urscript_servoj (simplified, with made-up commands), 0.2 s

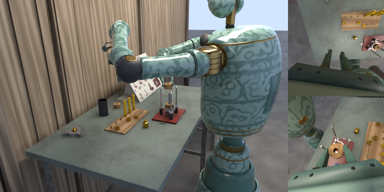R joints 91 32 -99 87 -72 85 -114, 423 -61 194, -47 53 -71, 75 67 0, 44. L joints 96 65 -69 112 152 -140 -84, 419 333 333, 0 0 -100, -10 -100 0, 26. Torso joints 353. Base. Camera -323 1127 654, 58 -74 -36, -80 -60 -4
right: servoj([1.5957, 0.5668, -1.7365, 1.5208, -1.2576, 1.4858, -1.9875])
right: rq_move(152)
left: servoj([1.6782, 1.1396, -1.2088, 1.9485, 2.6530, -2.4469, -1.4642])
left: rq_move(195)
set_torso([0.353])
set_base([0.000, 0.000, 0.0000])

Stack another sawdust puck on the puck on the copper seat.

right: servoj([1.5892, 0.5594, -1.7312, 1.5503, -1.2605, 1.4554, -1.9452])
right: rq_move(158)
